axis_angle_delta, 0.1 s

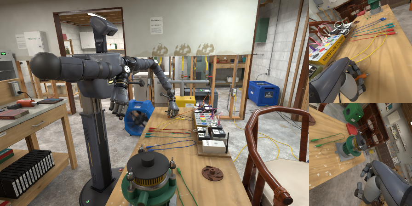R 396 -291 252, -22 -26 -94, 75 -66 0, 7, tips 18 31 107, 18 64 108, 7 43 74, -10 40 66, -21 39 60. L 342 384 -4, -17 -22 -96, -80 60 0, 1, tips 18 -35 106, 19 -56 108, 7 -44 66, -10 -40 59, -21 -40 53. Base. Camera 873 -814 532, -47 83 -30, 88 48 -3

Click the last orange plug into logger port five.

right position: 0.0 0.0 0.0; thumb: 0.0 -0.1 0.0; index: 0.0 0.0 0.0; middle: 0.0 0.0 0.0; ring: 0.0 0.0 0.0; little: 0.1 0.0 -0.1
left position: 0.1 0.1 0.6; rotation: 0.73 -0.69 0.01 0.2; gripper: 0.0; thumb: 0.0 -0.6 -0.3; index: 0.1 0.6 -0.3; middle: 0.0 0.0 -0.2; ring: 0.0 -0.1 -0.1; little: 0.0 -0.1 -0.2
base: 0.0 0.0 0.0
